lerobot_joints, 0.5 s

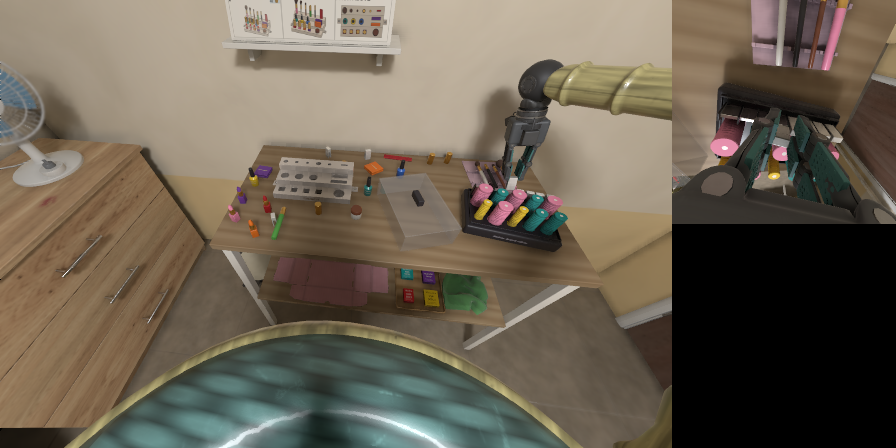R joints 119 46 52 87 -71 -92 39, 782 -398 131, -21 -18 -96, -9 -97 20, 21. Torso joints 518. Camera 126 13 582, 63 11 -77, 18 -98 0
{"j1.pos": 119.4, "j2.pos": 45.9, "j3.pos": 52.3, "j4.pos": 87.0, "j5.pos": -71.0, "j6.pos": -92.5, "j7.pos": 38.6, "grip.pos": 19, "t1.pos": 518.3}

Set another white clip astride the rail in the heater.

{"j1.pos": 119.2, "j2.pos": 47.4, "j3.pos": 52.5, "j4.pos": 88.2, "j5.pos": -70.8, "j6.pos": -90.2, "j7.pos": 38.7, "grip.pos": 11, "t1.pos": 518.3}
